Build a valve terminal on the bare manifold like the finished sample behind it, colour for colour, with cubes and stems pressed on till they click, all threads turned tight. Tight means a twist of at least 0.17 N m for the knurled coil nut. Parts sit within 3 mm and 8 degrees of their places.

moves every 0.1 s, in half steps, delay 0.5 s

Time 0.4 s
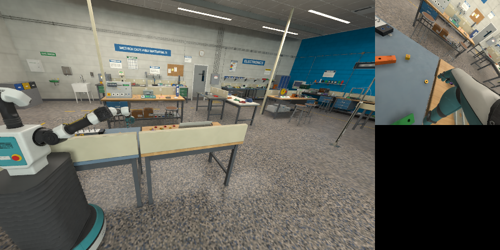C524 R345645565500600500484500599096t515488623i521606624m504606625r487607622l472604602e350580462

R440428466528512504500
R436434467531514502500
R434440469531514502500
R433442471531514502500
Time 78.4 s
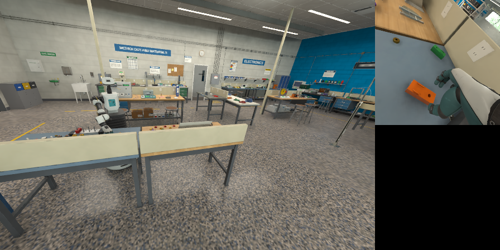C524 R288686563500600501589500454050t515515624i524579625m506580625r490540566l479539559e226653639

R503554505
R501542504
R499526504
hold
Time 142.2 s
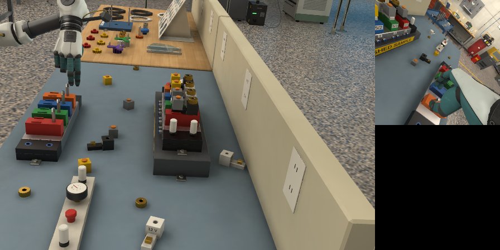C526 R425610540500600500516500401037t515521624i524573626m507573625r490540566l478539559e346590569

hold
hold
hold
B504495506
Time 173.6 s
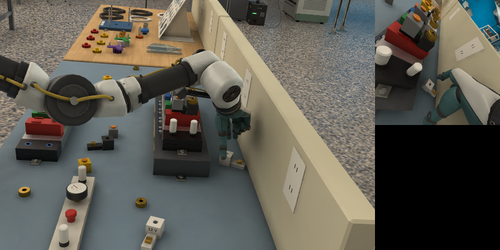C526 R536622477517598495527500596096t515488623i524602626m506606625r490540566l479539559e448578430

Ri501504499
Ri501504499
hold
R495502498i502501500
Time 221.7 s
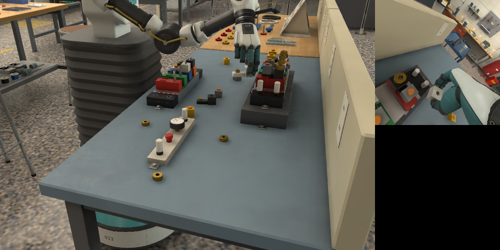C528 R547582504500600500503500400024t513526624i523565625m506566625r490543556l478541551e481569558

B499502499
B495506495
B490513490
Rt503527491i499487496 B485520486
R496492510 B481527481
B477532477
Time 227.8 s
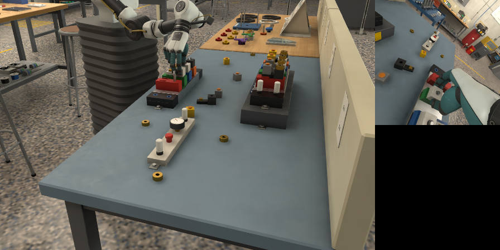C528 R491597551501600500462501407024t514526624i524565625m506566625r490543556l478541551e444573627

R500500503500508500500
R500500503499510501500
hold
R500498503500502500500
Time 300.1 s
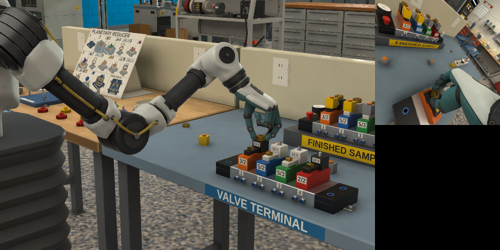C515 R546599589500600500599500483019t515529624i524563625m506564625r490540566l479539559e461587556

Rr500500497l500501498
R498494500500520498500r500500497l500500498
R498496500500546500500
R498496500500568500500r499501498l500501498
R498496500500580500500t506524491i498489496m499489495l500501498
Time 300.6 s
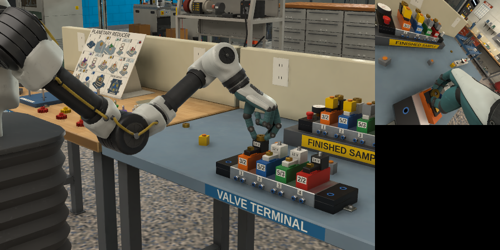C515 R546600589500600500599500483016t515531624i523562625m507563624r491540562l479539556e461587556

R497496497498586500500t508523492i498491497r500501498
R497496497500588500500t510522492r500501499l500501499
R497494497500580500500r500501499
R496494499500570500500t514521493i498492497m498489496r500501499
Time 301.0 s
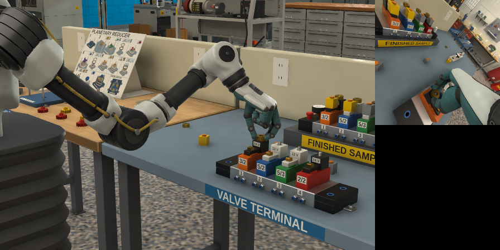C515 R546600590500600500593500463016t512531624i524561625m507564625r491540559l479540553e461585558

R498494500500560500500r500501499
R500494502500538500500t516520493m499492497r500502499
Ri498490497m500494498
R501494502502502499500t517518494m500496499
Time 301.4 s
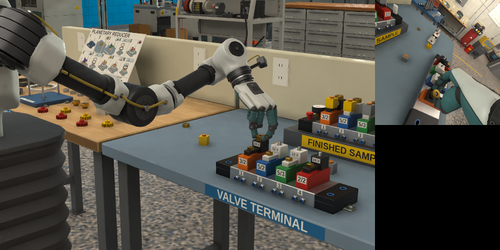C515 R547600590500600500557500418015t508532623i524560625m507564625r490541557l478541551e466573567

Rm500497499
Rt516516495
Rt515515495m500498499
Rt508508498i499494498m500499499
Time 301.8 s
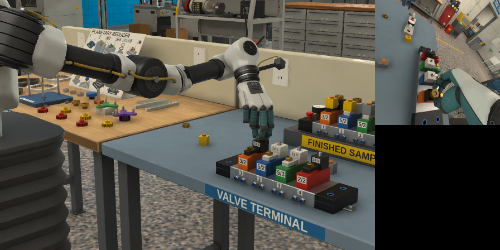C515 R546600589499600499526499403013t508533623i524562625m505560624r490542556l478542551e472557571

Rt500501500i500500501m500499500
Rt500498500i500502500m500502500
Rt501496500i500504500m500504500
Rt504494500i500506499m500507500r500499502l500499501
Rt507494501m501508501r500496503l500499503
Ri500502500r500499505l500499503
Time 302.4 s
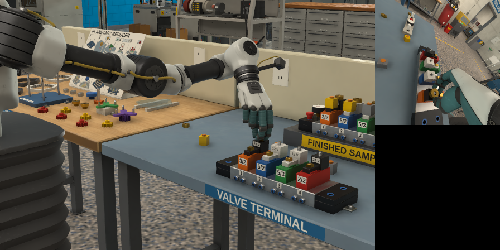C515 R546600589499600499525499403014t509533623i524563625m505559624r490543556l478542551e472557572

Rt503498501m501502501r500499503l501499506
R496488501500496500500r499501505
R496474501500488500500t501501500
R495470505500472500500r500500503l500500502
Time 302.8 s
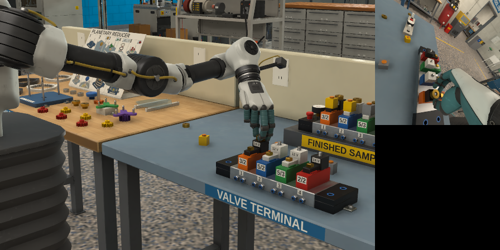C515 R547599589500600500525500403023t509528623i524567625m505565624r490543556l478541551e472556572

R491482510500450500500r500500502
R492494515500434500500l500499501
R492498515500430498500r500499501
R492496515500430498500r500499501
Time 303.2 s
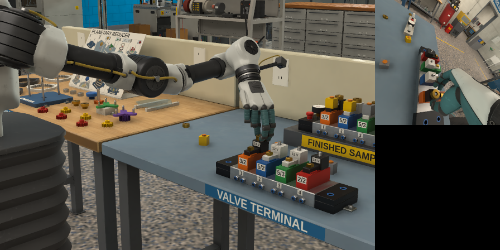C515 R547599590500600500526500403031t514524624i524570625m506570625r490541562l479540557e472557572

R492496515500430500500
R492496519498430500500
R491496521498428500500
R490498526500428500500
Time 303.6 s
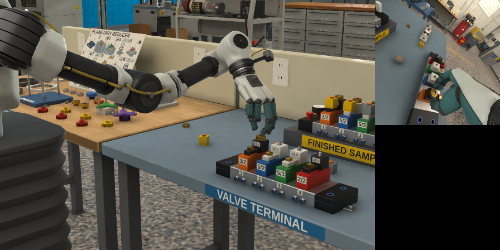C515 R546596592500600500555500416030t515524624i524569625m506569625r490541565l478539559e467568570

R491496529500428500500
R488496534500428500500
R487496538500430500500
R486498542500430500500
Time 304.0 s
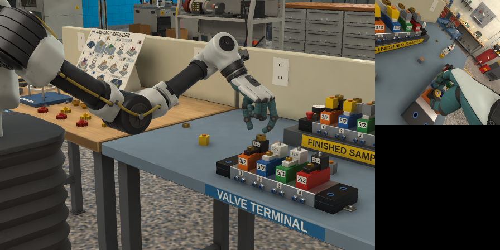C515 R545595595500600500588500453030t515524624i524569625m506569625r490540566l478539560e462579565

R486496544500428500500
R485496546502430500500
R486496550502428500500
R484500552500430500500
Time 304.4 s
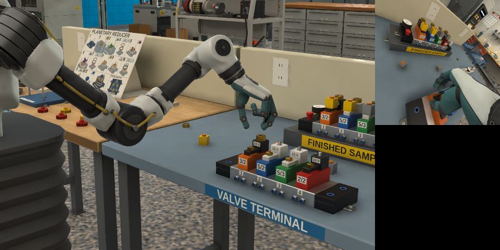C515 R544595600500600500600500496030t515524624i524569625m506569625r490540566l478539560e459584562

R484506552500430498500
R485528546502438500500
R489560537502448500500
R493576523500466500500
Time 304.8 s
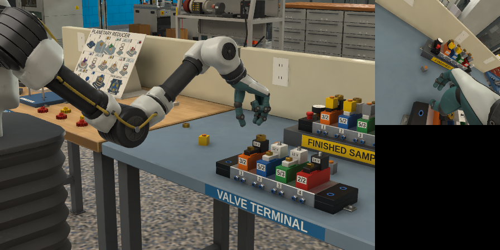C515 R541595610500600500586500551030t515524624i524569625m506569625r490540566l478539560e461584560

R494566509500484500500
R495542503
R496518499
hold
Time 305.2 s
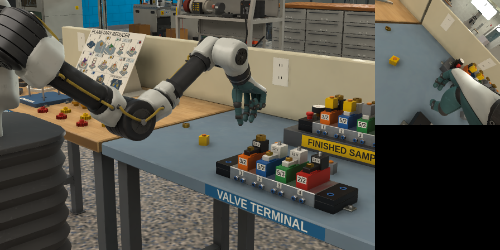C515 R539598620500600500552500585030t515524624i524569625m506569625r490540566l478539560e465579561

hold
hold
B501501501
B505505509
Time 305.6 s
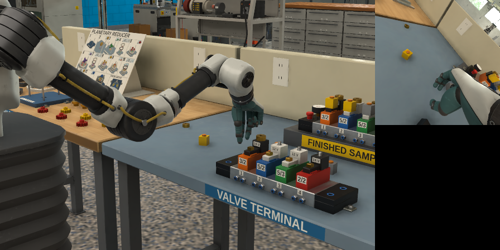C515 R538612624500600500537500593030t515524624i524569625m506569625r490540566l478539560e465580560

B513513525
B522522542
B529530555
B533536563
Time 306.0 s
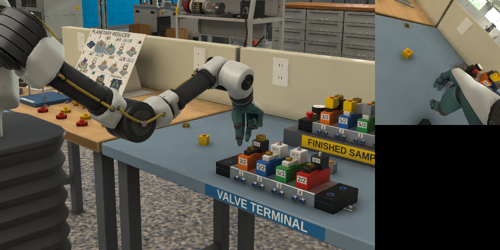C515 R538613624500600500538500593030t515524624i524569625m506569625r490540566l478539560e465581559

B534537565
B532535563
B528529555
B521522542
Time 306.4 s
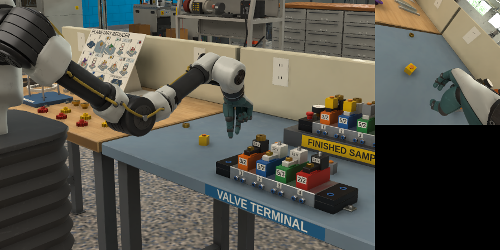C515 R530612646500600501529499596030t515524624i524569625m506569625r490540566l478539560e464580573

B512513525
hold
hold
hold
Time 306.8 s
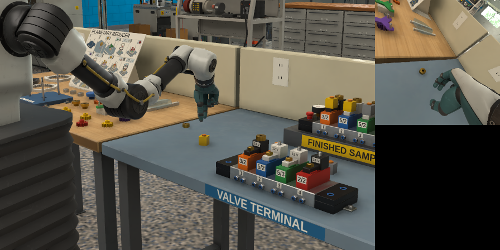C515 R511613691500600499513501599030t515524624i524569625m506569625r490540566l478539560e457581609

hold
hold
hold
hold
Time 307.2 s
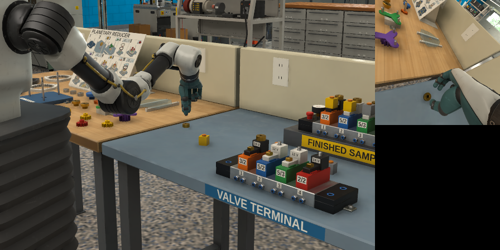C515 R498612710500600499504501600030t515524624i524569625m506569625r490540566l478539560e452581624

hold
hold
hold
hold
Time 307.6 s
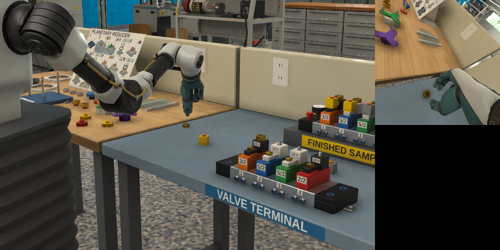C515 R499613708500600500504500600030t515524624i524569625m506569625r490540566l478539560e452581624

hold
hold
R493520504500498500500t500495500i500504500m500505500
R488544507
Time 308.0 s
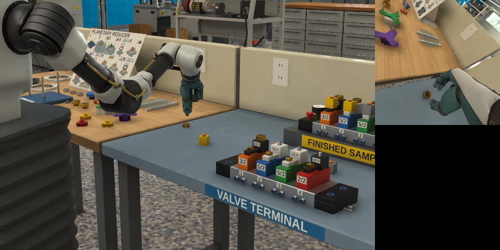C515 R499612709500600500504500600030t515524624i524569625m506569625r490540566l478539560e452581624

R488554506
R493544503m500501500
R498524500
hold
hold
